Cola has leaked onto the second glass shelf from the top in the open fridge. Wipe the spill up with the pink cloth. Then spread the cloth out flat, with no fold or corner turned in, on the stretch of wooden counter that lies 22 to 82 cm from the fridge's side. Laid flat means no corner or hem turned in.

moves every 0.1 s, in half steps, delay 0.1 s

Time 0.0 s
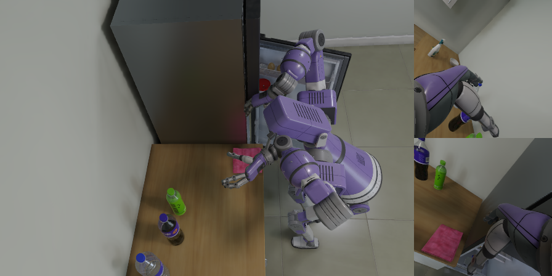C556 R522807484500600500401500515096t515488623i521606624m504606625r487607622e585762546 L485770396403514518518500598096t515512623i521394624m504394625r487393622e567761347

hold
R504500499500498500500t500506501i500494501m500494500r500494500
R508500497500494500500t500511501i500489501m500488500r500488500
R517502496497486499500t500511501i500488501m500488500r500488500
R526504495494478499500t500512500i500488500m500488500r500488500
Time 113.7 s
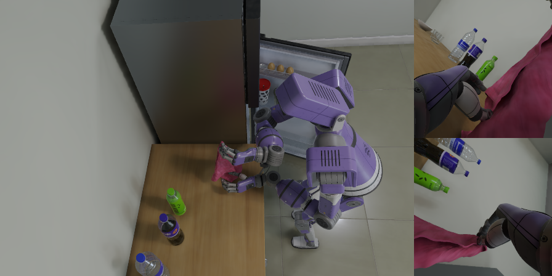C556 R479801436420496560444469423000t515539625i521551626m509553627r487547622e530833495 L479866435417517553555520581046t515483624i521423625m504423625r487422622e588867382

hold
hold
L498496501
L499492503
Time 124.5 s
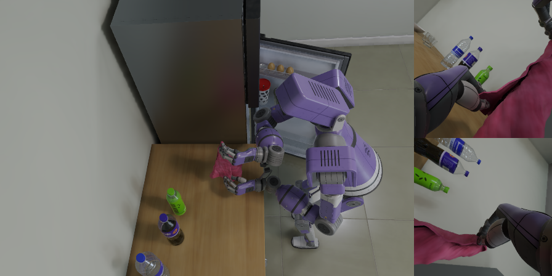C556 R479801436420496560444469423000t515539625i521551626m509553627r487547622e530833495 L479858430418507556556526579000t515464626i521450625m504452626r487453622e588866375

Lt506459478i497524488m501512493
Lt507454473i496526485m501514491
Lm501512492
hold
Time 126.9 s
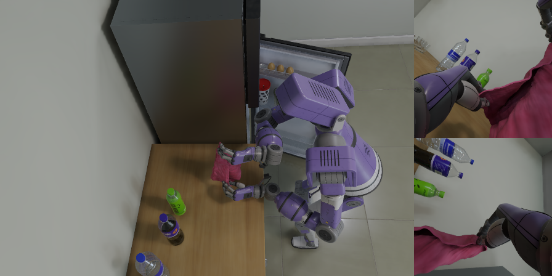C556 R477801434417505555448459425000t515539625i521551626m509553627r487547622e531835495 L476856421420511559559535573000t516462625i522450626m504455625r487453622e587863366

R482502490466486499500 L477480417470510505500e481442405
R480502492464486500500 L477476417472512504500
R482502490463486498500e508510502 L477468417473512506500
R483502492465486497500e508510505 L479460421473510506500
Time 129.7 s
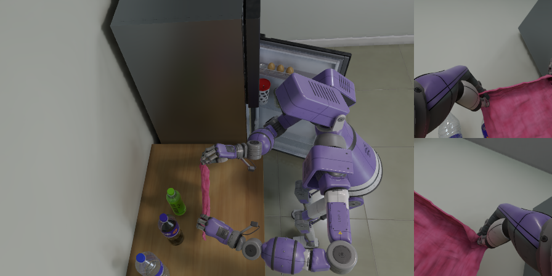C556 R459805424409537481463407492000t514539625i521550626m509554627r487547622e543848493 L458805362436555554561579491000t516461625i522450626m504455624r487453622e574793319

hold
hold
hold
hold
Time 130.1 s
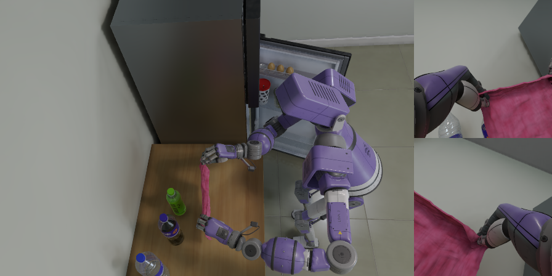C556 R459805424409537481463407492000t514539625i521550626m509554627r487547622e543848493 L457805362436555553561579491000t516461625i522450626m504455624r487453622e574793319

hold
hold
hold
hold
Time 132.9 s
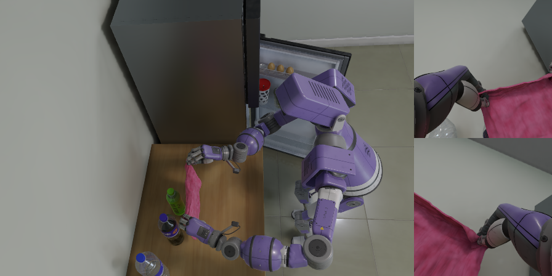C556 R442807425407533483467406494000t514539625i521551626m509554627r487547622e536841494 L438807364436555554560579490000t516461625i522450626m504455624r487453622e556790323

R474538505499502498500e493490504 L473542503498500497500
R498554501501500494500 L500554500e483502507
R522564497502498489500 L524566496498500497500e505504497
R535568499503498486500 L537568495e512506492
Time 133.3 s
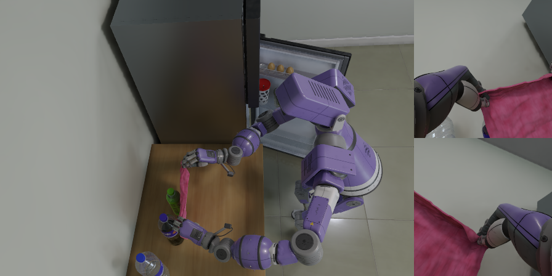C556 R438815426408535484465406494000t514539625i521551626m509554627r487547622e534838494 L434815364437556553561578490000t516461625i522450626m504455624r487453622e547787327

R546562496503498483500 L549566494498500497500
R552554495503496483500 L556558494497502495500
R559550495504496481500 L562554493496502493500
R562548496505496478500 L566550495496502493500
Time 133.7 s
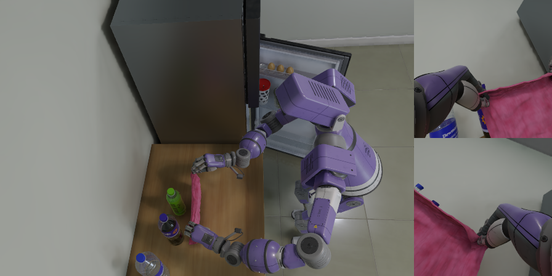C556 R447828425413546483455411491000t514539625i521550626m509554627r487547622e539844498 L444828363439559552563576488000t516461625i522450626m504455624r487453622e553790324

R562548496505494475500e518514524 L568552494496502493500
R559548495507492474500e514508525 L568552494497504495500
R554548495507490471500e509504525 L563554494496504493500
R553548497508488468500e506500524 L561554494496504493500
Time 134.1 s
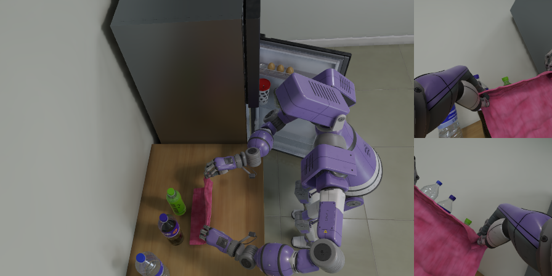C556 R461839424423561481441421485000t514539625i521550626m509553627r487547622e544848503 L458839362442563552566574485000t516461625i522450626m504455624r487453622e564794321

R553548497510486467500 L561554494496502493500e546522494
R553548497511484466500 L562554493497502492500e550528496
R550546496511484466500 L558552493497502492500
R547544495511484466500 L555552493497502495500
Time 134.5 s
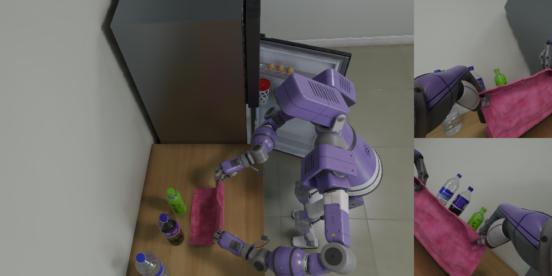C556 R472849423441578479427438473000t514539625i521550626m509553627r487547622e545848508 L470850361445567551569570483000t516461625i522449626m504455624r487453622e573799320

R543548496514484467500 L553554494496502493500
R538544496515484469500 L549548494497504495500
R536540496516482470500 L544546495497504495500
R534542494516482470500 L543546493497502495500
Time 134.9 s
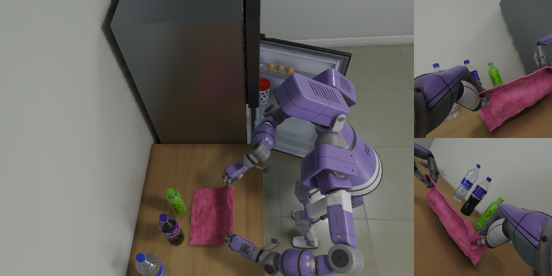C556 R482859422463591482419459459000t514539625i521550626m509553626r487547622e544846510 L481861360449570550571567480000t516461625i522449626m504455624r487453622e580802319

R533544495516482470500 L543546493497502495500
R536546496516482470500e483482499 L546550494497502495500
R538548496516484473500e486486497 L546552494497502495500
R538552496515486476500 L546552494497502495500
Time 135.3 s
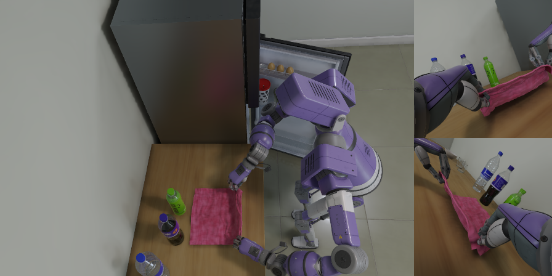C556 R491869422484598490419481444000t514539625i521550626m509553626r487547622e541843511 L490871360451572549573564478000t516461625i522449626m504455624r487453622e583803320

R529548497513490480500 L536544493
R522542500511492483500 L527536494498500497500
R508532502508496490500 L516524495
R500526500506500494500 L507514496i495528485
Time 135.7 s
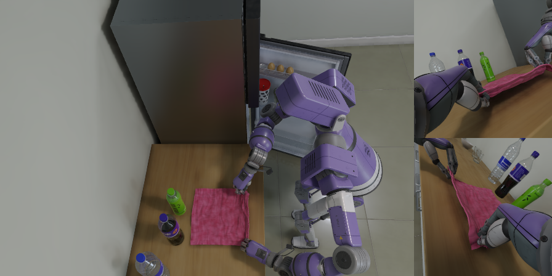C556 R498878421498600498422497437000t514539625i521550626m509553626r487547622e540843509 L497879359453574549575562477000t516461625i522449626m504455624r487453622e586806320

R492520498502500499500 L502508496
R487516494 L501504494
R484516494499502503500 L502504496
R485514491498502504500
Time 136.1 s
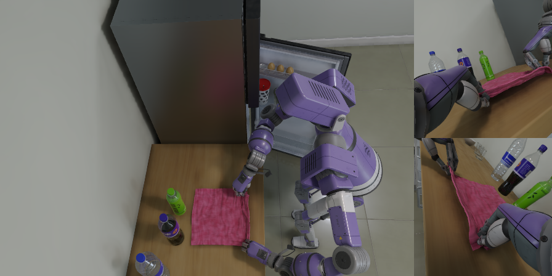C556 R496882420499600499422499437000t514539625i521550626m509553626r487547622e540843507 L498881359453574549575562477000t516461625i522450626m504455624r487453622e586807321

R487512494 L501502497
R490506495 Le492494498
hold
hold
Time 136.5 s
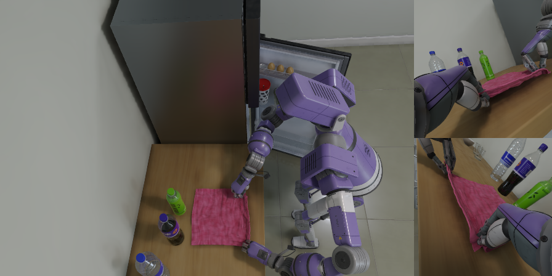C556 R494884419498600498422497438000t514539625i521550626m509553626r487547622e540844506 L498881359453574548575562477000t516461625i522450626m504455624r487453622e585807320

hold
hold
R499502503499500503500t507540477i497477488m496486492r500502500
R502502503496500505500t504520490i499493496m496496496r500508500
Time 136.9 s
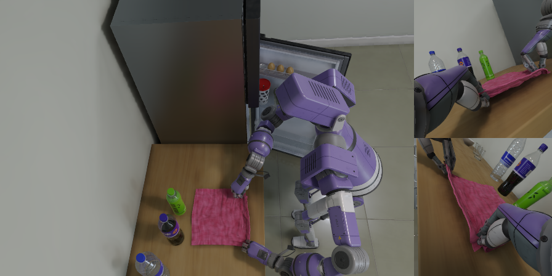C556 R494884419497600498422497438000t514539625i521550626m509553626r487547622e540844506 L498881359453574548575562477000t516461625i522450626m504455624r487453622e585807320

R503502505493500507500t502495499i500511500m496509499r499518500
R504500507492500510500t502486500i499517501m497513500r500519500
R507500507492502510500t502483501i499518500m497515500r500512500
R508498505492502510500t500489501i499514499m498508500r501506500
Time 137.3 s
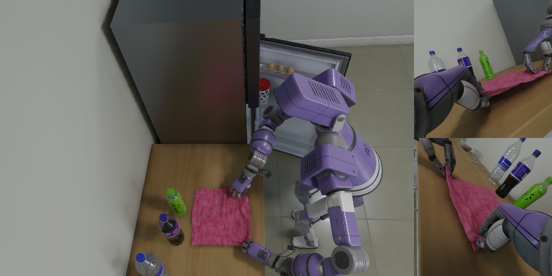C556 R495884420492599493422490438016t515532624i521563626m505564626r487565622e543846509 L498881359453574548575562477000t516461625i522450626m504455624r487453622e585807320

R508500505492500510500t500494500i500503499m499502500
R508500505492500513500 Lt505458475
R509500506492500510500i501497500 Lt503469484i497517491m500503496r500494500
R510500508492500510500t499496500 Lt501494496i499498498m500487501r500489500
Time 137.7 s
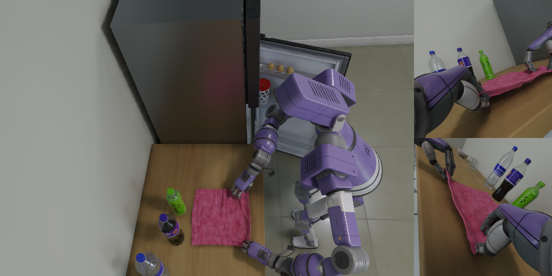C556 R496884421484598488423480439027t516527624i521569625m504568625r488569622e547848512 L498881359453574548575562477000t516461625i522450626m504455624r487453622e585806320

R510500508494500509500t499498500i500501500r500498500 Lt499513500i499484500m500479502r500483500
R514500507496500505500t500506499i500498500m500498499r500495500e514504517 Lt499517500i499481500m501482501
R516500506496500505500t500500501i500499501m501500500r499500500e512502514 Lt500517501i499484500m500486500r500490500
R513500506t500502500i500498500m500498500r500497500 Lt500507500i500494500m500494500r500493500
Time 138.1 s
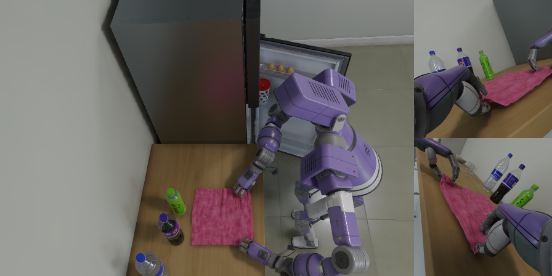C556 R499883422480597484424474440024t515528623i521568625m504567625r488566622e551850516 L498881359453574548575562477024t515473624i521433626m504435625r487436622e585806320

R512500504498500504500t500497501i499500500m500501500r500503500 Lt500501500
R509500503i500501500 Li500501500
R507500503498500501500t500496501i500501500 Li500501500
Li500501500
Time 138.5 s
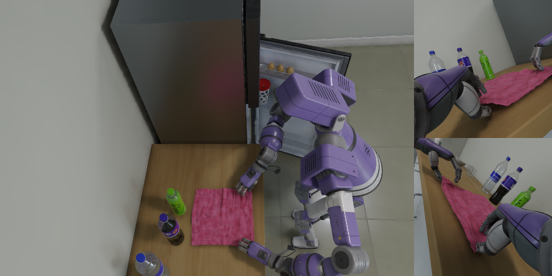C556 R501883423477596482425471440025t515527624i521568625m504568625r488568622e553851518 L498881359454574548575562477031t515476624i521430625m504430625r487430622e585806320

hold
Rt499497500
Rt499496500 Lt500502500i500498500m500498500r500498500
R502502499 L502500496
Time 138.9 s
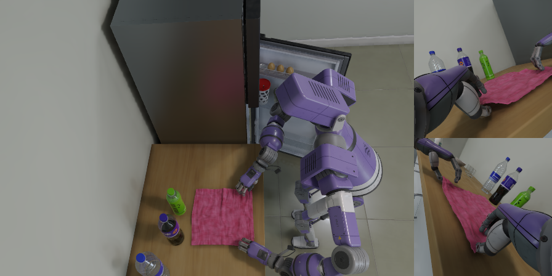C556 R501883423477596482425471440026t515527624i521568625m504568625r488569622e554851518 L498881359454574548575562477030t515476624i521431625m504430625r487430622e585806320

R503502501 L505500492
R507502500t500497501 L508500487
R510502501 L511498483
R512502500 L511496481
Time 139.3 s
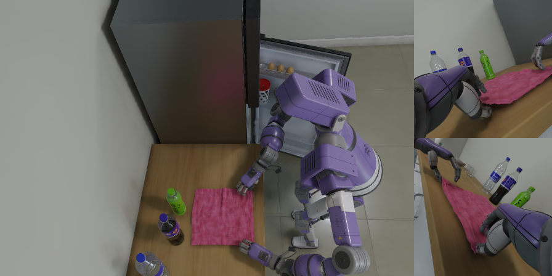C556 R502883423477596482425471441027t515526624i521568625m504568625r488569622e554851518 L500881357454574548575562477034t515478624i521429626m504429625r487428622e585806320

R512504500 L511498481
R509504499 L509498485
R507504500 L505498490
R504504499t501496501 L504500495
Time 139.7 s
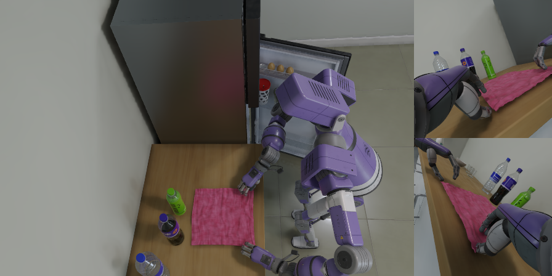C556 R504883423477596482425471440026t514527624i521568625m504568625r488569622e555852518 L502880353453574548575562477034t515478624i521429626m504429625r487428622e587804320

hold
Rt501495501
hold
R502502499t502491501i500503500m500503500r500502500 Lt500503500i500497500m500497500r500497500
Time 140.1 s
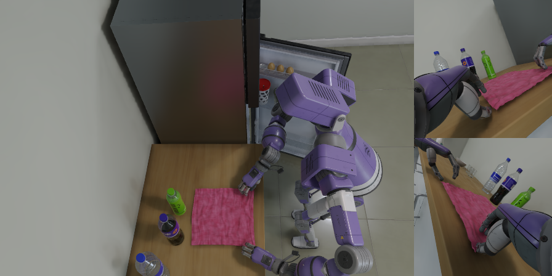C556 R504883423477596482425471440026t514527624i521568625m504568625r488569622e555852519 L502880353454574548575562477034t515478624i521429626m504429625r487428622e587804320

R502496499t502486501i500506500m500506500r500506500 L501492497t500508500i500492500m500492500r500492500
R500488500t502489501i500502500m500502500r500502500 L500484493t500502500i500498500m500498500r500498500e512494500
R499472503498500501500t501486500i500505500m500506500r500506499 L500470486t500506500i500495500m500495500r500495500e526488500
R497454507498502504500t501484499i500510500m500510500r500510499 L499458477t500508500i500492500m500492500r500492500e532490501
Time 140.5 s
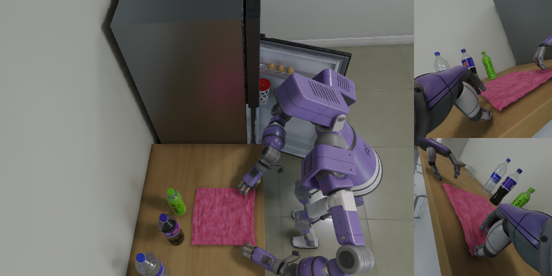C556 R504882423478596482425471440040t516517625i521572625m504572625r488573622e555852519 L502878352454574548575562477043t515482624i521424626m504424625r487423622e588803320

R492438517495506508500t499492499i500512500m500512500r500512500 L490444471497502499500i500492500m500492500e533482500
R485426529492510513500t499499500 L481436467496502501500e526484500
R481420541489512517500r500503500e507490517 L473430465493500500500e520484501
R480422542488512518500e506492532 L471434466493500500500e513486501
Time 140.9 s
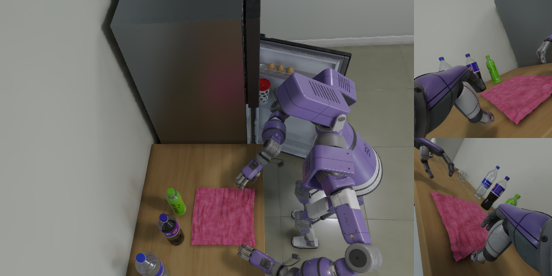C556 R502868427470593479424464446061t516508624i521584625m504584625r488585622e554849522 L500866345454575547575561475059t514490624i521416626m504416625r487415622e594800320

R484442534490510514500e503494527 L475448473e506494501
R486456523492508510500e502492518 L481462482497500499500e504500499
R495482510e502498506 L492484491
R499494503499502503500e501500502
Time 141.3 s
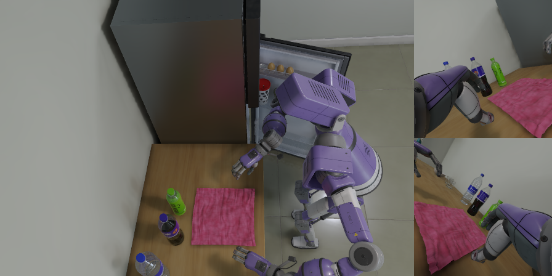C556 R498856434461589475425454453061t515509625i521584625m504585625r488585621e555848527 L495856340455577544575560472060t514490624i521416626m504416625r487415622e596798320

R500500500 L500500500
hold
hold
hold
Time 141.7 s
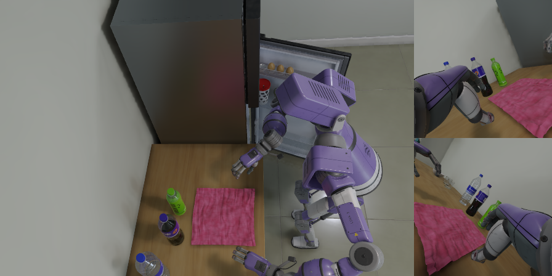C556 R498856434460588475425453454061t515509625i521584625m504585625r488585621e555848527 L495856340455577544575560472060t514490624i521416626m504416625r487415622e596799320

hold
hold
hold
hold
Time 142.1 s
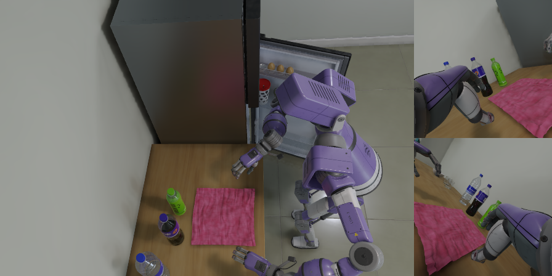C556 R498856434460588475425453454061t515509625i521584625m504585625r488585621e555848527 L495856340455577544575560472060t514490624i521416626m504416625r487415622e596799320

hold
hold
hold
hold
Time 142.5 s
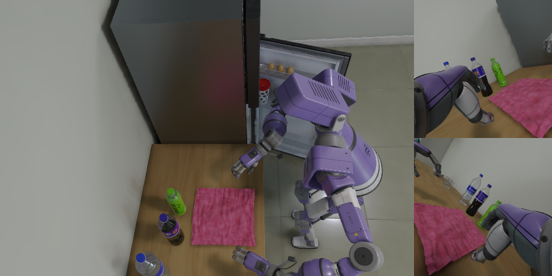C556 R498856434460588475425453454061t515509625i521584625m504585625r488585621e555848527 L495856340455577544575560472060t514490624i521416626m504416625r487415622e596799320

hold
hold
hold
hold
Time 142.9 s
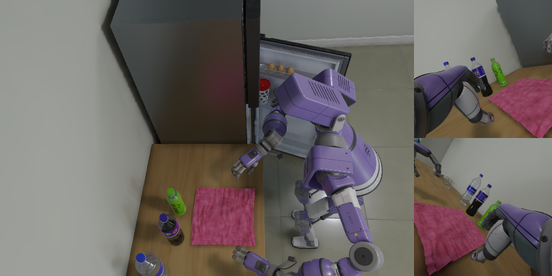C556 R498856434460588475425453454061t515509625i521584625m504585625r488585621e555848527 L495856340455577544575560472060t514490624i521416626m504416625r487415622e596799320

done
